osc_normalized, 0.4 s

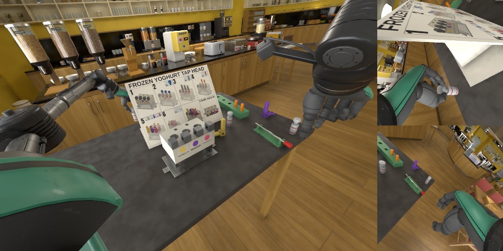R 501 31 229, 5 1 -100, 98 -21 4, 40, tips 15 19 125, 24 74 125, 6 74 125, -10 40 66, -22 39 60. L 462 740 110, 8 26 -96, -96 28 0, 17, tips 15 -29 124, 23 -59 125, 5 -62 125, -10 -40 60, -21 -39 54. Base. Head 39 28. Camera 140 58 438, 61 56 -56, 63 -77 -10

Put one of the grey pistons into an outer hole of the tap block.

[0.000, 0.000, 0.000, 0.000, 0.000, 0.000, 0.17, 0.000, 0.000, 0.000, 0.000, 0.000, 0.000, 0.000, 0.000, 0.000, 0.000, 0.000, 0.000, 0.000, 0.000, 0.000, -0.386, -0.018, 0.383, -0.001, -0.001, -0.014, 0.97, 0.000, -0.036, -0.016, -0.003, 0.015, -0.008, 0.001, 0.018, -0.012, 0.000, -0.003, -0.009, -0.006, -0.005, -0.015, 0.000, 0.000, 0.000, 0.000, 0.000]
